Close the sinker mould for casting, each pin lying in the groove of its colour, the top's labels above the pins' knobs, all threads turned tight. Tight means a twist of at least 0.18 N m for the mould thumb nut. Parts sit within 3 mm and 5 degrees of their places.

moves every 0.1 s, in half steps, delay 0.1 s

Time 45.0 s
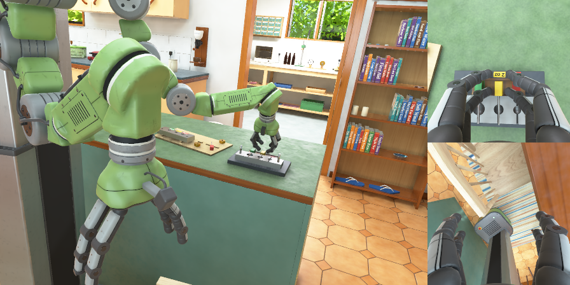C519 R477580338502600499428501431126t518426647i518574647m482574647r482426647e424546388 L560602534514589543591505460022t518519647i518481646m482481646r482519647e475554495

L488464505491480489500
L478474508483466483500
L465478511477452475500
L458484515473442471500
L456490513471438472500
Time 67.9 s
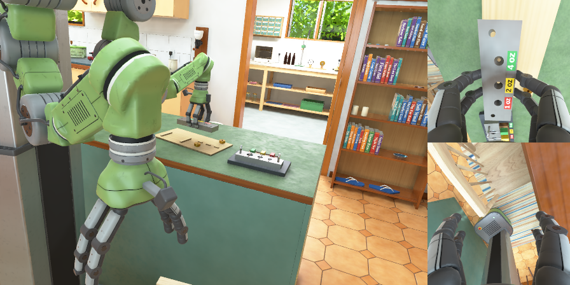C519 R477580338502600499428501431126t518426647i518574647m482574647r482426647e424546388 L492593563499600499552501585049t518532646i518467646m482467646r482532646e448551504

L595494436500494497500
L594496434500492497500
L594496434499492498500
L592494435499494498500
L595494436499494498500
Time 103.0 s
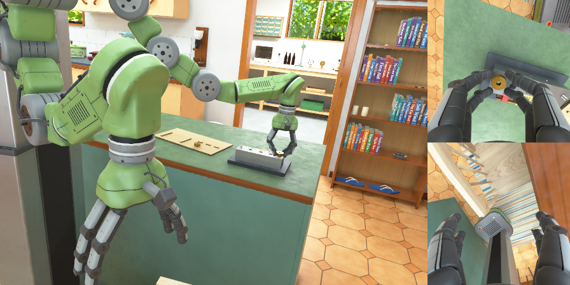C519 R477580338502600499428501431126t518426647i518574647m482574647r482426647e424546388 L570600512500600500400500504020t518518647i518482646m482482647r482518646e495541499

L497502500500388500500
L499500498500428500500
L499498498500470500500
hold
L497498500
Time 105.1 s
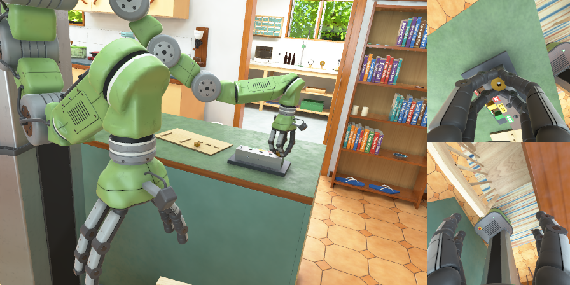C519 R477580338502600499428501431126t518426647i518574647m482574647r482426647e424546388 L570600512499600500417499444000t519504646i518492646m482496645r482505645e495542499

L497496500499620498500
L497496500502620499500
L497496500502620499500
L497496500500620500500
L497496500500620500500
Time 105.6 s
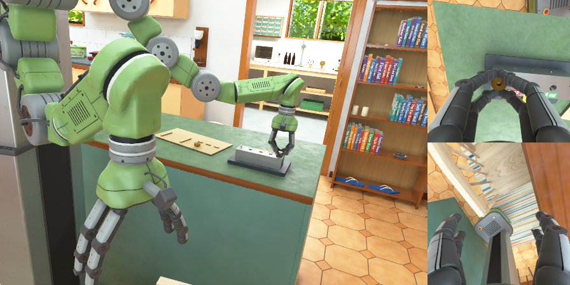C519 R477580338502600499428501431126t518426647i518574647m482574647r482426647e424546388 L570600512500600500410500543000t520504646i518492646m482497644r482504645e494541498

L497496500500620500500
L497496500500620500500
L497496500500620500500
L497496500502620499500
L496496501502620499500
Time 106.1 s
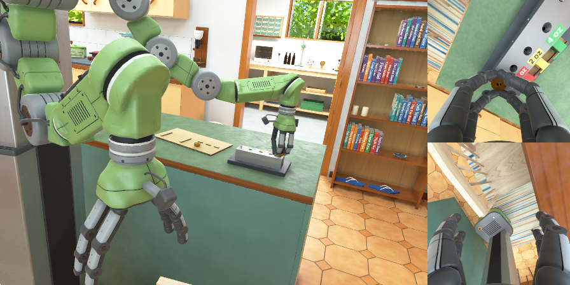C519 R477580338502600499428501431126t518426647i518574647m482574647r482426647e424546388 L571601512500600500493500600000t520504646i518492646m482497644r482504645e494540499

L496496501500618500500
L497496503500620500500
L497496503500620500500
L498496501499620498500
L498496501499620498500
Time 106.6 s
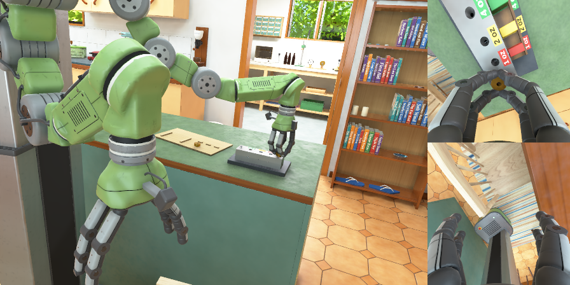C519 R477580338502600499428501431126t518426647i518574647m482574647r482426647e424546388 L570601512499600500589501546000t520504646i518492646m482497644r482504645e494538499

L498496501500620497500
L498496501502620499500
L498496501500620500500
L498496501500620500500
L498496501499620498500
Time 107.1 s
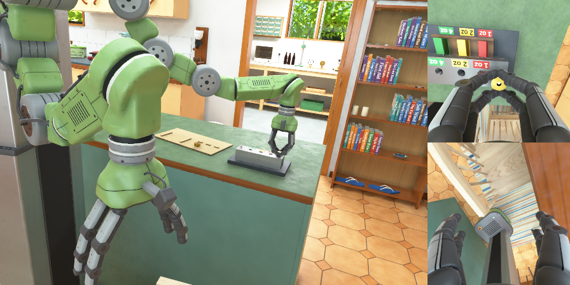C519 R477580338502600499428501431126t518426647i518574647m482574647r482426647e424546388 L570601512500600500589500454000t520504646i518492646m482497644r482504645e494537498

L498496501500620500500
Re502498499 L498496501500620500500e503496500
L500496500500620500500
L500496500499620498500
L499496498500612500500
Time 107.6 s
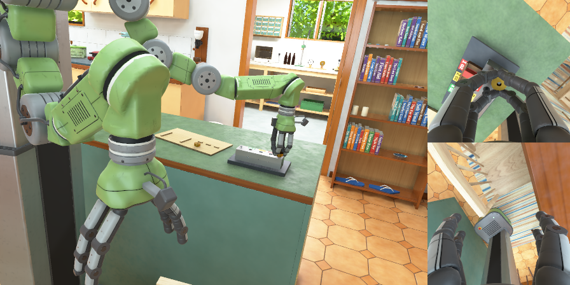C519 R477580338502600499428501431126t518426647i518574647m482574647r482426647e424546388 L570601512500600500504500400000t520504646i518492646m482498644r482504645e494535499

L499496498500572500500
L499496498500530500500
hold
hold
hold
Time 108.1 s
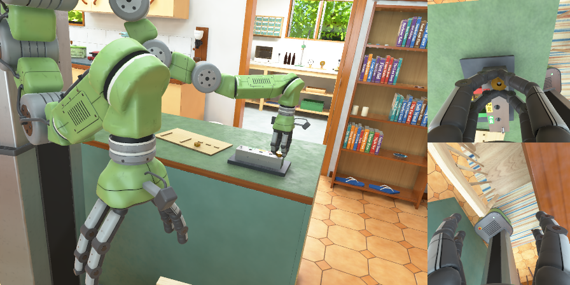C519 R477580338502600499428501431126t518426647i518574647m482574647r482426647e424546388 L570601512500600500452500412000t520504646i518492646m482498644r482504645e494534499

Lt499496497i500510495m500505497r500494496
L499494498500498500500t499506500i500499499m500494501r500505500
L499492498500490500500t499513501i500491501m500486502r500512502
L499492498500454500500t499514501i500490501m500485502r500513502
L499494498500412500500t499512501i500490501m500485502r500513502
L496500498500386500500t499505501i500496501m500492501
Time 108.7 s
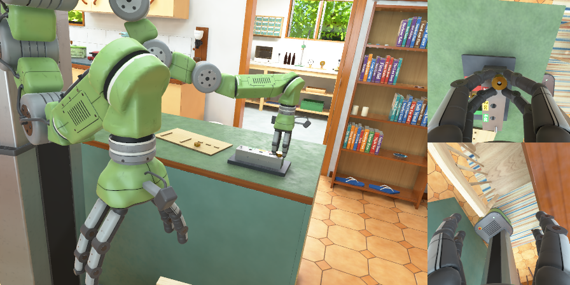C519 R477579338502600499428501431126t518426647i518574647m482574647r482426647e424546388 L571600512500600500472500404017t519517646i518484646m482485646r482515646e494534499

L494502500500382500500t499500500i500499500m500498500r500502500
L497500500500380500500t500498500m500501500r500498500
L498498501500380500500m500502500
L497498500500380500500
L497498500500380500500
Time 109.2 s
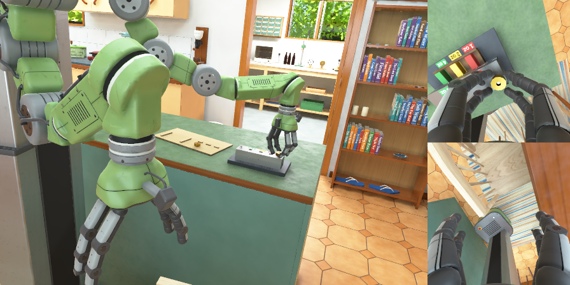C519 R477580338502600499428501431126t518426647i518574647m482574647r482426647e424546388 L570600512500600500569500428020t518518647i518482646m482481647r482518647e494537499

L497498500500380500500
L497498500500380500500
L497500500500380500500
L499498498500380500500
L497498500500382500500
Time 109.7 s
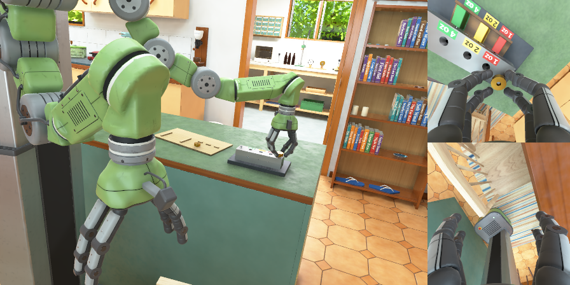C519 R477580338502600499428501431126t518426647i518574647m482574647r482426647e424546388 L570600512500600500597500525020t518518647i518482646m482482647r482518647e494539499

L497498500500380500500
L497500500500380500500
L499498498500380500500
L499496498500380500500
L497498500500380500500
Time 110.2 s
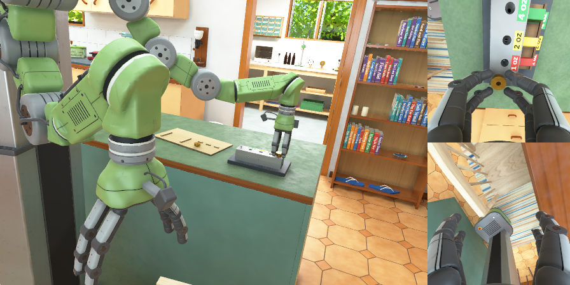C519 R477580338502600499428501431126t518426647i518574647m482574647r482426647e424546388 L570600512500600500526500597020t518518647i518482646m482482647r482518647e494540499

L497498500500380500500
L497498500500380500500
L497498500500380500500
L498498501500380500500
L498498501500380500500
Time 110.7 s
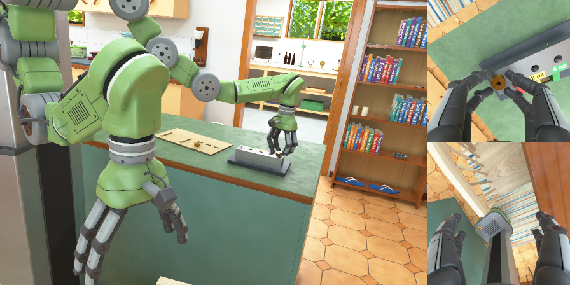C519 R477580338502600499428501431126t518426647i518574647m482574647r482426647e424546388 L570600512500600500428500570020t518518647i518482646m482482647r482518647e494541498

L497498500500382500500
L499498498500382500500
L499498498502380499500
L497500500502380499500
L497502500500388500500
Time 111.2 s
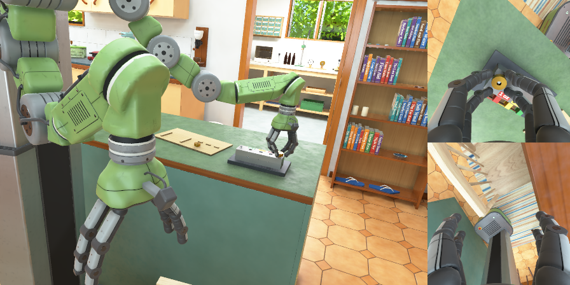C519 R477580338502600499428501431126t518426647i518574647m482574647r482426647e424546388 L570600512500600501407500462020t518518647i518482646m482482647r482518647e495542498

L497502500499426498500
hold
hold
L498496501500500500500
hold
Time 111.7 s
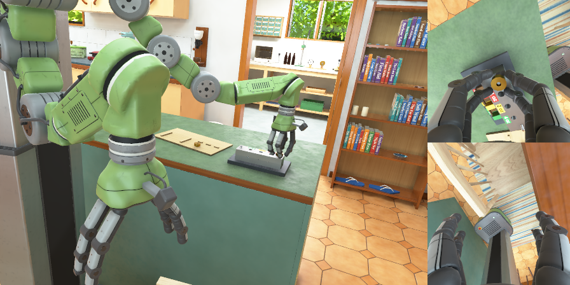C519 R477580338502600499428501431126t518426647i518574647m482574647r482426647e424546388 L570601512500600500424500434020t518518647i518482646m482482647r482518647e494542499

Lt500497500i500502500m500503500r500497500
Lt500495500i500505500m500505500r500495500
Lt500495500m500505500r500494500
Lt500495500i500505500m500506500r500494500
Lt500495500i500505500m500506500r500494500
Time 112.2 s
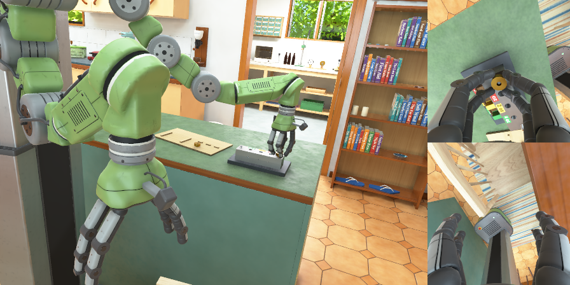C519 R477580338502600499428501431126t518426647i518574647m482574647r482426647e424546388 L570601512500600500425500434011t518513647i518486646m482486647r482513647e495542499

Lt500495500i500505500m500506500r500494500
Lt500494500i500505500m500506500r500494500
Lt500494499i500500499m500506499r500499499
Lt500496498i500505498m500506497r500494497
Lt500493496i500511495m500511494r500488494
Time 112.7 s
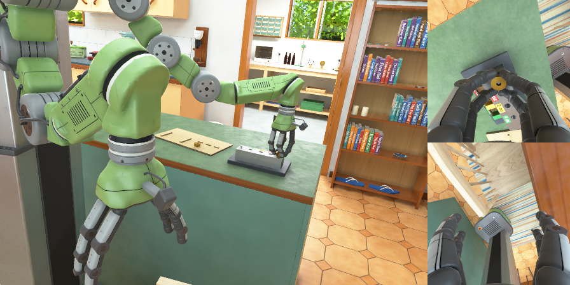C519 R477580338502600499428501431126t518426647i518574647m482574647r482426647e424546388 L570600512500600500424500434003t519508648i518489647m482492648r482509648e495542499

Lt499489494i500517492m500516491r500482491
hold
L499496498500508500500i500516493m500515493r500483492
L499496498500546500500t499490495m500515493
L497496500500590500500
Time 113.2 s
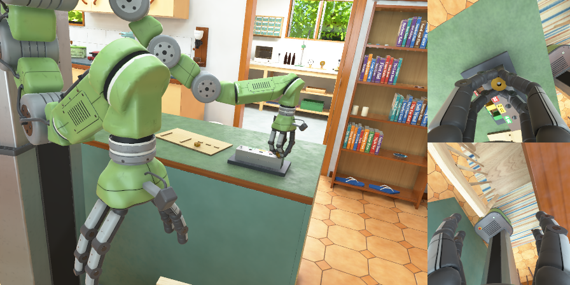C519 R477580338502600499428501431126t518426647i518574647m482574647r482426647e424546388 L570601512499600500421499438000t519506646i518492646m482495646r482506646e495542499

L497496500500614500500
L497496500500620500500
L497496500499620498500
L497496500499620498500
L497496500500620500500
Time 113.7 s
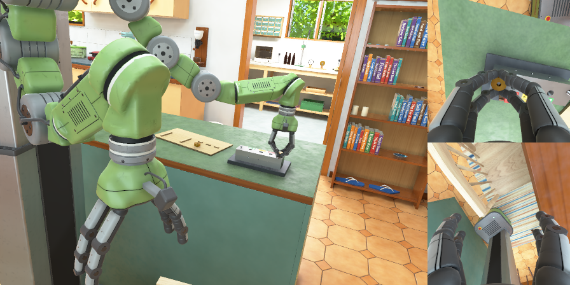C519 R477580338502600499428501431126t518426647i518574647m482574647r482426647e424546388 L570601512500600500405500533000t519505645i518492646m482495646r482506646e494542499

L497496500500620500500
L497496500500618500500
L497496500500620500500
L497496500500620500500
L497496500500620500500
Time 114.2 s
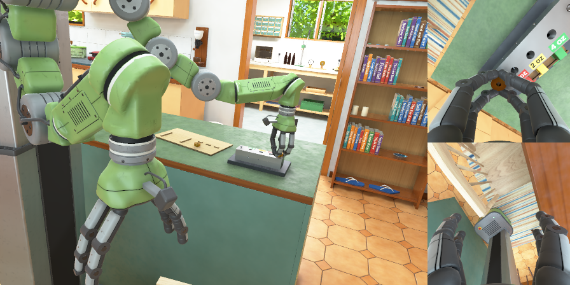C519 R477580338502600499428501431126t518426647i518574647m482574647r482426647e424546388 L570601512500600500482500598000t519505645i518492646m482495646r482506646e494541499

L497496500500620500500
L497496500500620500500
L497496500500620500500
L498494501499620498500
L498494501499620498500
